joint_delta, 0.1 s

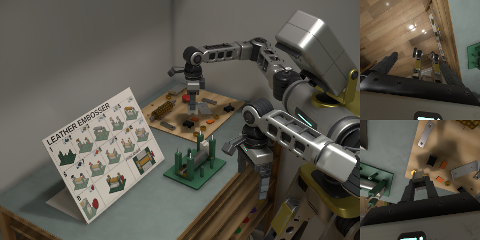R joints 83 102 -77 111 93 -95 29, 294 -491 136, 0 -1 -100, -33 -95 1, 27. L joints 123 45 -97 111 -63 97 -113, 369 165 264, 0 0 -100, 0 -100 0, 110. Torso joints 415. Base. Camera 862 1045 1045, -27 -81 -51, -95 32 -1

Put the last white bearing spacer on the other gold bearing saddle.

R497419531541510477718473 B500500500
